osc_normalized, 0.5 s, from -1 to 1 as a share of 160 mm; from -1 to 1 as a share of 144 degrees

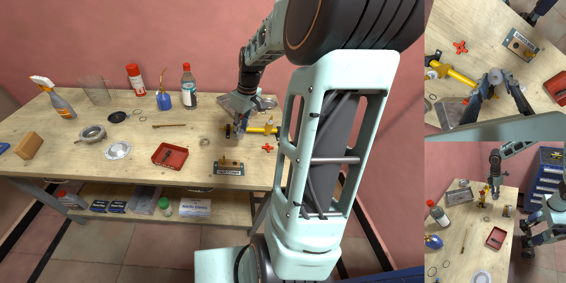R 494 -32 112, 0 0 -100, -64 77 1, 35. Camera -1 128 591, 68 -6 -73, -9 -100 0

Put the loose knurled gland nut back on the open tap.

[0.291, -0.604, 0.265, 0.002, -0.003, 0.344, 1.00]
